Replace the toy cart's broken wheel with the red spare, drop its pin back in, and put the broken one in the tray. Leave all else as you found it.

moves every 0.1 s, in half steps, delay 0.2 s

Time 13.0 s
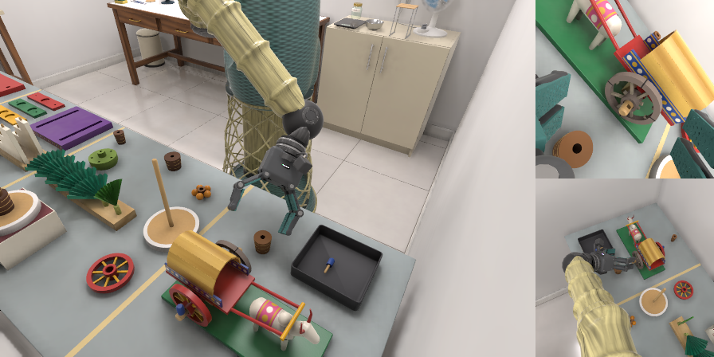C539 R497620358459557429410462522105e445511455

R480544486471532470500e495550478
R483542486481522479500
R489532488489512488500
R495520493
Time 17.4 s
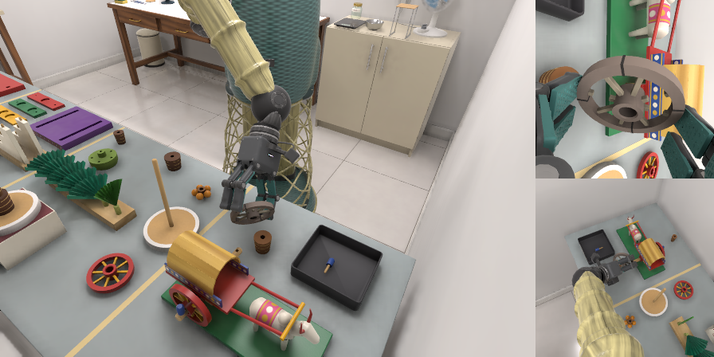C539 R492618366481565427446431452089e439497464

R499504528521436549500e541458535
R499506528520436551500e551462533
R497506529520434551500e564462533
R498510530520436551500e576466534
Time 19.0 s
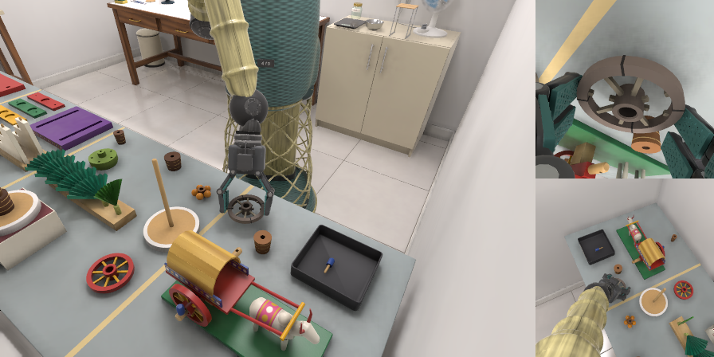C539 R489637383497586449600499492089e461486474

R500516500
R500506500
hold
R502500501500500500510
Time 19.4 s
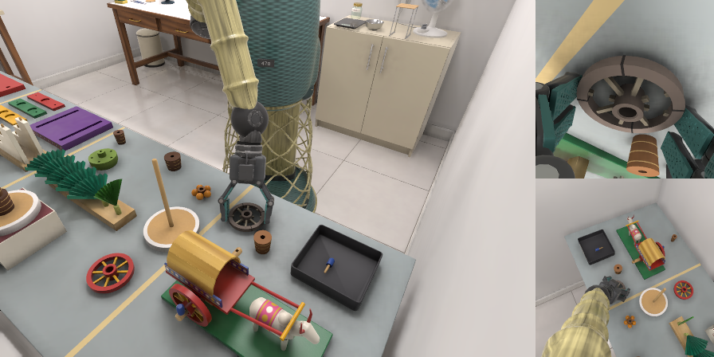C539 R489642383497586449600500493089e459491469

hold
hold
R500500500
hold
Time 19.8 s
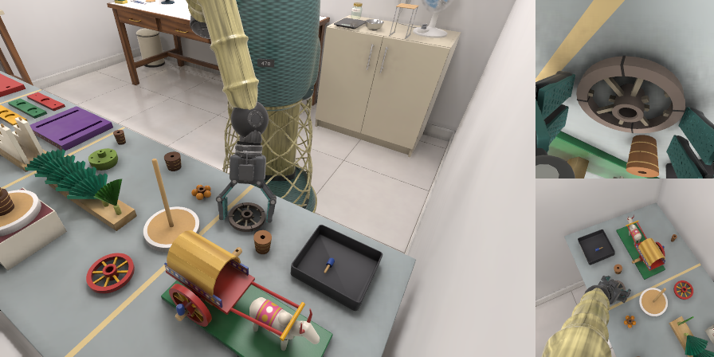C539 R490642383497586449600500493099e459491469

hold
R500490500
R500476500
R498454499
R497434495500498500507
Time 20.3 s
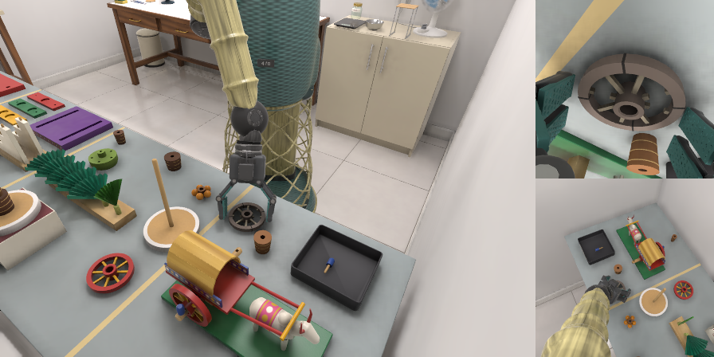C539 R490641383497586449600500493099e459491469

R489418485
R481408473
R471406457500498500500
R463410445500496500500
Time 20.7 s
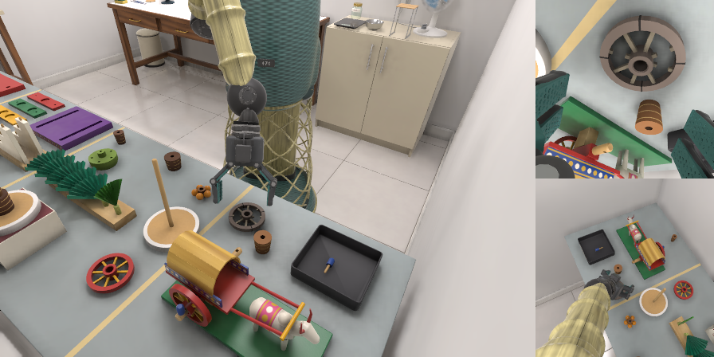C539 R488626381497586448600500494106e458483476

R457414437500494500500
R451418434e397518501
R440426438498496499500e414518503
R430436443e420520505
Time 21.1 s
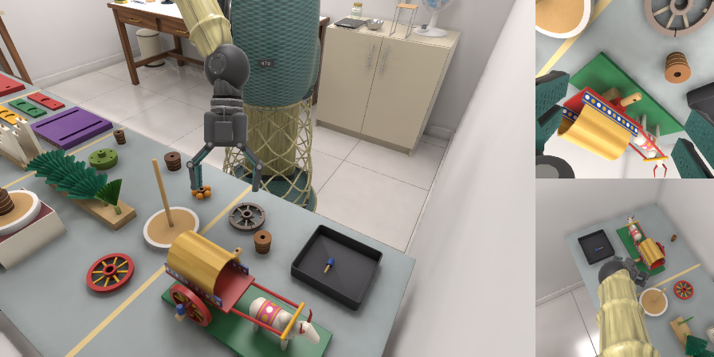C539 R480606369499586449600500497106e432482478

R414452453500500500500e424520506
R402472464500502500500
R393490472499506502500
R389506479499508502500e443520512
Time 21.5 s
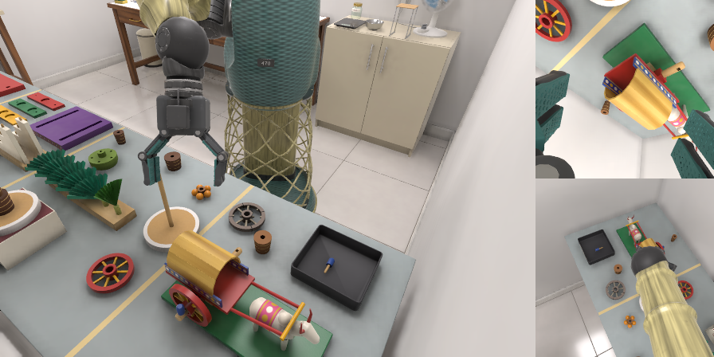C539 R463593357499586449600500498106e413487479

R391524483498508499500e448522508
R395538487498508499500
R407556489499508502500
R424572491499508502500
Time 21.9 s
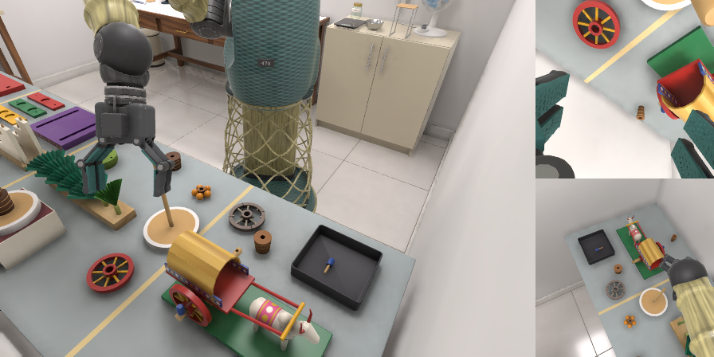C539 R438596353497586449600499493106e399492481

R447586492500506500500e497532476
R467590496500504500500e510530469
R486578498
R494564500499502502500
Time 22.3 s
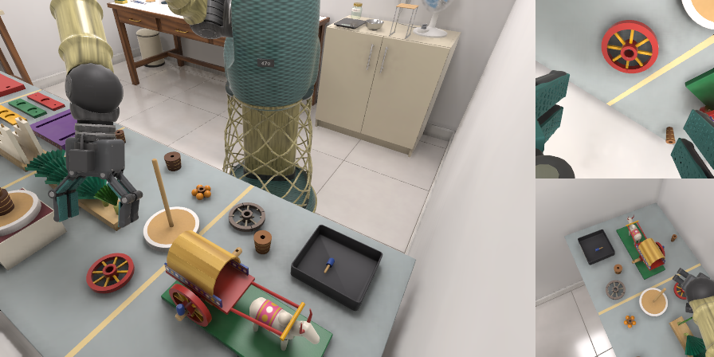C539 R423613351495586449599499488106e393500478

R499544502
R502522501
R503508500
hold
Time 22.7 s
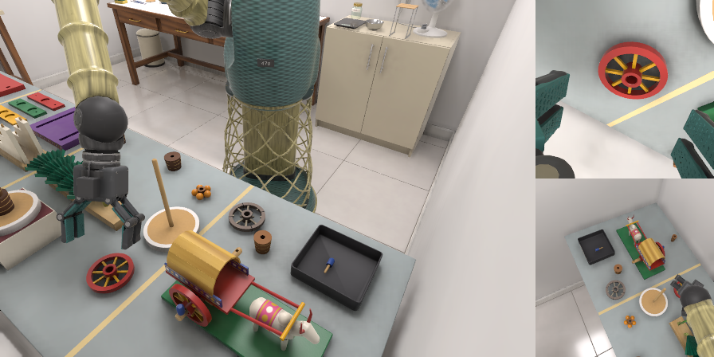C539 R422626351494586449599500487106e396505472

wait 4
R502498501
hold
hold
hold
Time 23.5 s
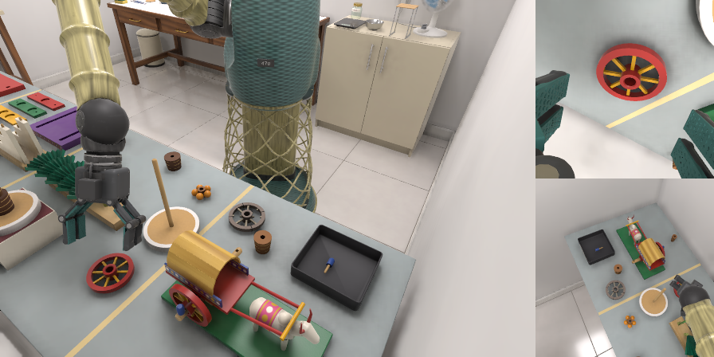C539 R422626351494585448599500487106e396505472

R500506494500500500496
R499514489
R500528482502500501500
R499540476
R499546476e512536471
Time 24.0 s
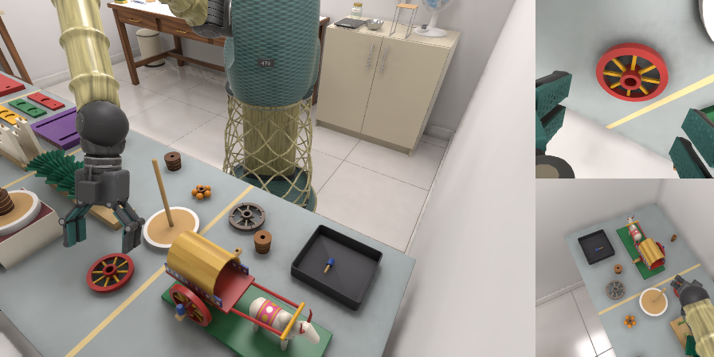C539 R422628349494586449599500487102e396507471

R498544480500500500500e514532475
R499536489e511524481
R501530496e509516487
R501518498e508508491
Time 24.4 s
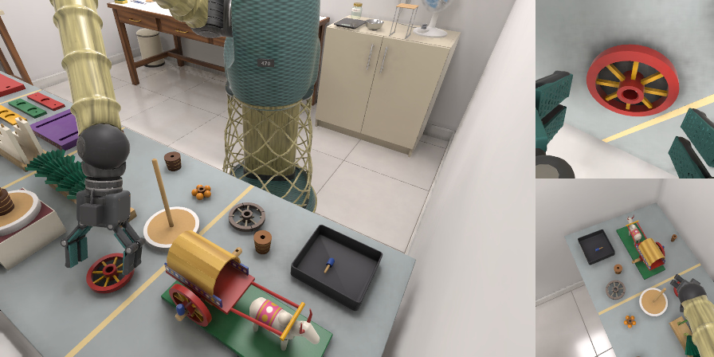C539 R421637344493586450599500487102e398514465

R502508501
R502502501
hold
hold
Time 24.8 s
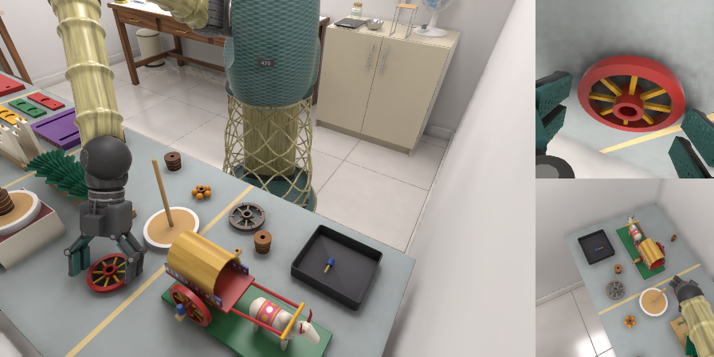C539 R421642344493586449599500487102e400517463

R500500500500500500478
hold
hold
hold
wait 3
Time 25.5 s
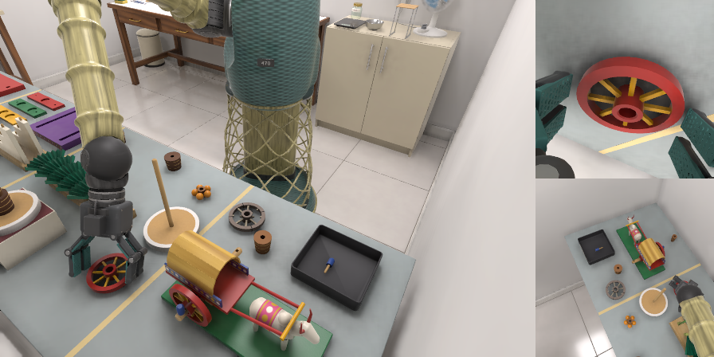C539 R421642344493586449599500487102e400517463

hold
hold
hold
R500500500500500500490e490506502
Re471518507
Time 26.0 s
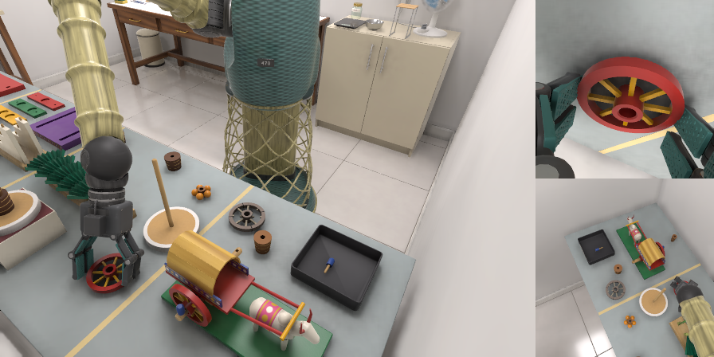C539 R421642344493586449599500487088e400517463

Re457528508
Re454530508
Re454534508
R502498501e458532509
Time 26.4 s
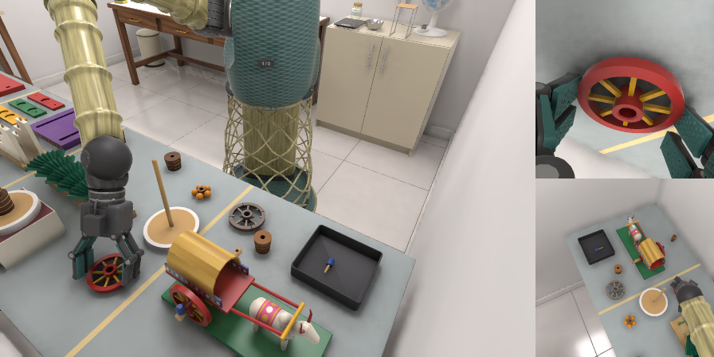C539 R421642344493586449599500487088e394520464

R500490500e472518508
R501480498
R500460500500502500500
R503440500500504497500
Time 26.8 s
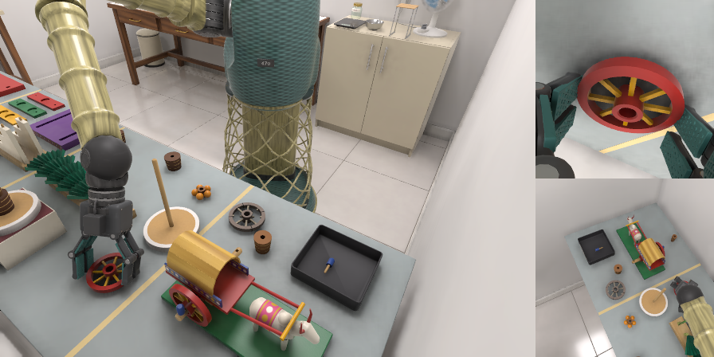C539 R421642344493586449599500487088e386526465

R501420496498514493500
R496410492495526488500
R499402486490542478500
R506400484486554473500
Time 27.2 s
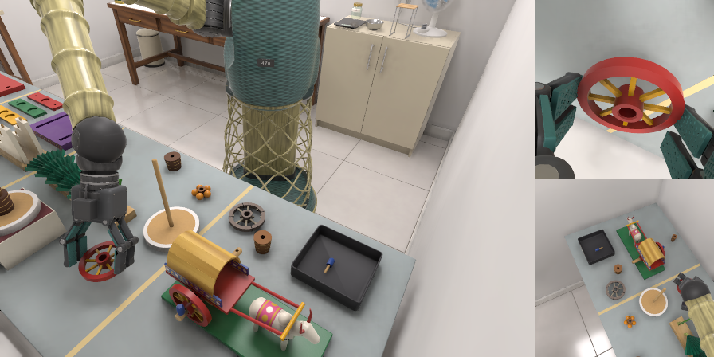C539 R421630343493586449598497482088e384521469

R517400483483562467500
R530406483480566465500e533452510
R547416488480568462500e546452505
R563430493480566462500
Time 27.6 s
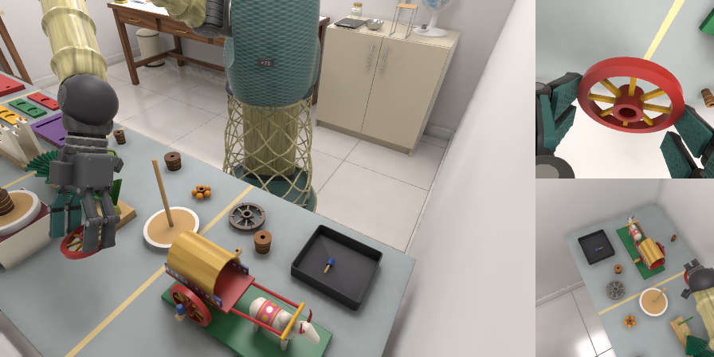C539 R422608340489582444582475448088e387511473

R577448499479562463500
R583464505480558465500
R583476510480556465500
R586484513479556463500
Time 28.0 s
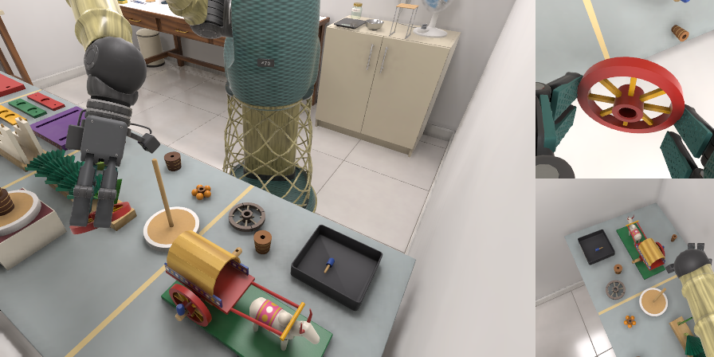C539 R435592338483577439536447423088e400500474

R588492514477552465500
R591496517476552464500e586474494
R591500517474554462500
R589504518474552462500
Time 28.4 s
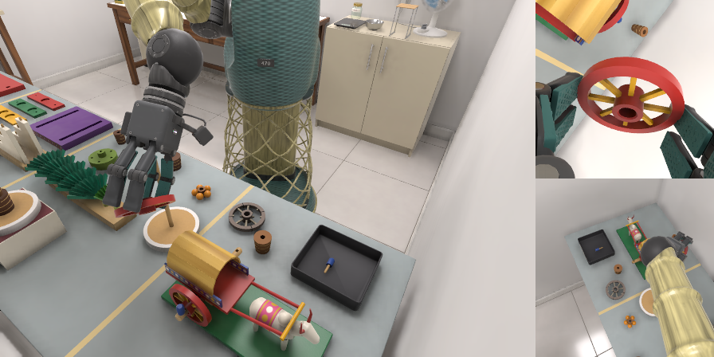C539 R454589341476572435488432428088e416493472

R588512523473552461500
R583520526471552460500
R576528531471550460500e541518480
R571538534470548458500e497546463
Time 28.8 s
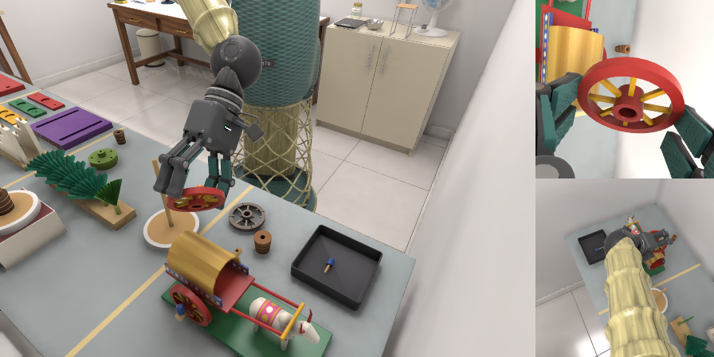C539 R473590345470567432444430456088e435490471

R555556537468550457500e466574447
R543568539465550457500e471582444
R534580537462550455500e499574452
R525592529459552455500
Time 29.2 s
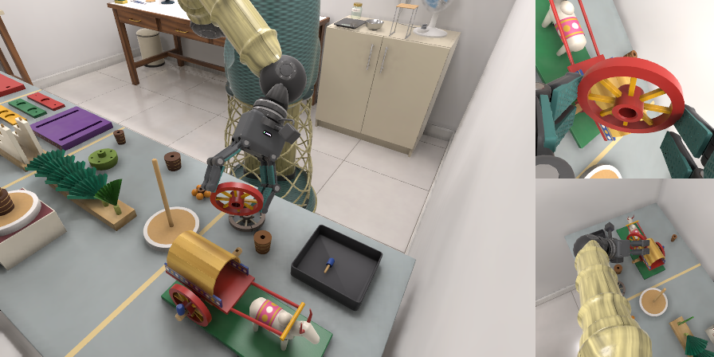C539 R489598353463561430415447499088e437499463

R513598519463548458500
R502596507469538466500
R494584498478526476500
R494562495488514487500
